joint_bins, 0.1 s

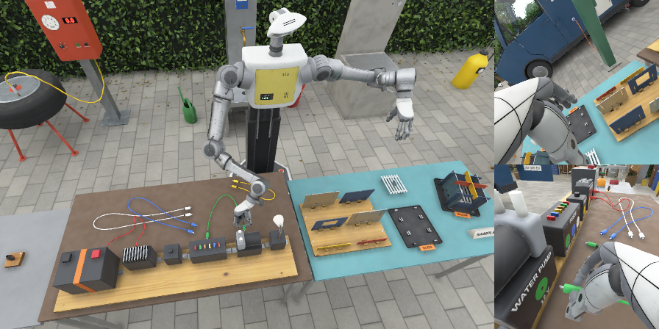R joints 29 23 -50 84 -4 -95 153, 670 -237 862, 52 7 -85, -3 -99 -10, 0, tips 18 39 122, 20 61 123, 7 49 67, -11 47 59. L joints -9 72 37 134 75 -90 31, 441 511 1243, 0 0 -100, -100 0 0, 104, tips 9 10 133, 25 -112 135, 6 -113 135, -11 -113 131. Torso joints 866. Base. Camera 1230 -308 2114, -61 9 -79, 14 99 1

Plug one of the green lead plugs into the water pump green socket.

130 126 129 123 128 130 128 0 128 130 127 128 126 127 128 128 129 128 128 128 128 128 128 128 128 128 128 255 128 128 128 128 128 128 128 128 128 128 128 128 128 128 128 128
